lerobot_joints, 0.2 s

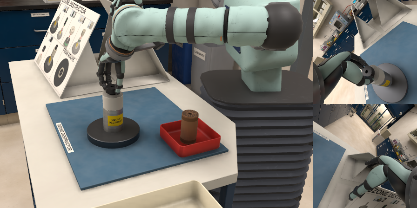R joints 132 41 -87 104 -122 96 -117, 468 31 1114, 0 0 -100, 100 0 0, 81, tips 13 -10 103, 18 89 104, 3 90 105. L joints 83 97 -73 98 -71 64 121, 507 360 1006, 0 0 -100, -60 80 0, 26, tips 13 -18 104, 18 -58 105, 3 -57 105. Torso joints 207. Base. Camera 456 1152 1341, -7 -90 -43, -100 6 3
{"right_j1.pos": 132.2, "right_j2.pos": 41.3, "right_j3.pos": -87.2, "right_j4.pos": 104.3, "right_j5.pos": -122.1, "right_j6.pos": 96.1, "right_j7.pos": -116.5, "right_grip.pos": 100, "right_thumb_x.pos": 12.6, "right_thumb_y.pos": -10.3, "right_thumb_z.pos": 103.3, "right_index_x.pos": 17.8, "right_index_y.pos": 89.0, "right_index_z.pos": 104.3, "right_middle_x.pos": 3.4, "right_middle_y.pos": 89.6, "right_middle_z.pos": 105.3, "left_j1.pos": 83.1, "left_j2.pos": 97.0, "left_j3.pos": -73.3, "left_j4.pos": 97.9, "left_j5.pos": -70.7, "left_j6.pos": 64.4, "left_j7.pos": 121.2, "left_grip.pos": 33, "left_thumb_x.pos": 12.9, "left_thumb_y.pos": -18.5, "left_thumb_z.pos": 104.2, "left_index_x.pos": 17.6, "left_index_y.pos": -57.9, "left_index_z.pos": 105.1, "left_middle_x.pos": 3.0, "left_middle_y.pos": -57.3, "left_middle_z.pos": 105.1, "t1.pos": 207.0, "forward.pos": 0.0, "left.pos": 0.0, "turn_left.pos": 0.0}

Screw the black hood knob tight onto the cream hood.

{"right_j1.pos": 132.2, "right_j2.pos": 41.3, "right_j3.pos": -87.3, "right_j4.pos": 104.2, "right_j5.pos": -122.1, "right_j6.pos": 96.0, "right_j7.pos": -116.6, "right_grip.pos": 100, "right_thumb_x.pos": 12.6, "right_thumb_y.pos": -10.3, "right_thumb_z.pos": 103.3, "right_index_x.pos": 17.8, "right_index_y.pos": 89.0, "right_index_z.pos": 104.3, "right_middle_x.pos": 3.4, "right_middle_y.pos": 89.6, "right_middle_z.pos": 105.3, "left_j1.pos": 83.3, "left_j2.pos": 93.8, "left_j3.pos": -72.8, "left_j4.pos": 92.2, "left_j5.pos": -68.9, "left_j6.pos": 73.5, "left_j7.pos": 105.4, "left_grip.pos": 14, "left_thumb_x.pos": 14.7, "left_thumb_y.pos": -38.5, "left_thumb_z.pos": 98.6, "left_index_x.pos": 17.6, "left_index_y.pos": -44.9, "left_index_z.pos": 102.1, "left_middle_x.pos": 3.4, "left_middle_y.pos": -50.6, "left_middle_z.pos": 102.8, "t1.pos": 207.0, "forward.pos": 0.2, "left.pos": 0.0, "turn_left.pos": 0.0}
